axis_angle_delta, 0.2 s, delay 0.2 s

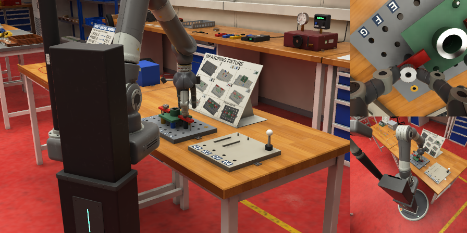R 515 -26 101, 0 0 -100, 94 34 0, 23, tips 0 -25 175, 30 94 177, 0 21 178, -30 94 176. Base. Camera -1105 -778 674, 85 42 -32, 44 -90 -3

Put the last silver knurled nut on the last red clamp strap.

position: 0.0 0.0 -0.2; rotation: 0.00 -0.03 -1.00 5.5; gripper: 0.8; thumb: 0.0 1.4 -0.5; index: 0.0 0.0 0.0; middle: 0.0 -2.3 -0.9; ring: 0.0 0.0 0.0
base: 0.0 0.0 0.0
